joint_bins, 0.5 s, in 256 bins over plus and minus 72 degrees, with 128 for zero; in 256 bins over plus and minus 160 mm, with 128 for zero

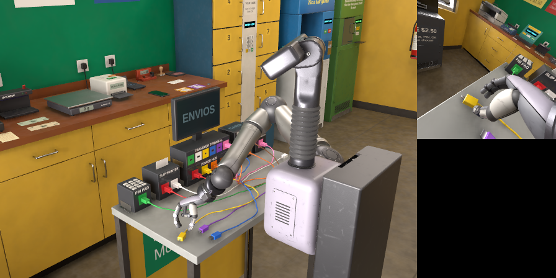R joints 116 26 50 128 39 41 -56, 407 75 886, -9 34 -94, 97 25 0, 27, tips 12 19 105, 20 59 105, 5 59 105, -9 34 56. Torso joints 742. Base. Camera -418 845 1617, 63 -68 -36, -74 -68 -1

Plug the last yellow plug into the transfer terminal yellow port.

124 127 127 127 124 129 130 58 128 133 129 128 124 128 128 124 128 128 128 128 128 128 128 128
